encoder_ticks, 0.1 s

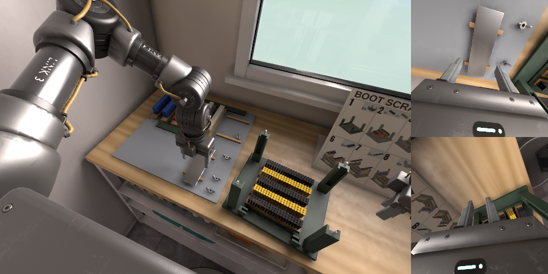R joints 113 43 -125 118 -66 6 97, 461 -317 146, 0 0 -100, -90 44 0, 28. L joints 104 25 -126 116 -57 -1 -7, 459 202 78, 0 0 -100, -6 -100 0, 73. Torso joints 737. Base. Camera 122 30 630, 61 25 -76, 38 -93 0
3334,2541,630,3394,1291,2119,3153,28,3231,2328,610,3363,1395,2036,1969,73,737,0,0,2048

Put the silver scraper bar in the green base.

3331,2540,629,3392,1293,2116,3153,28,3199,2332,621,3347,1387,2016,1955,73,739,0,0,2048
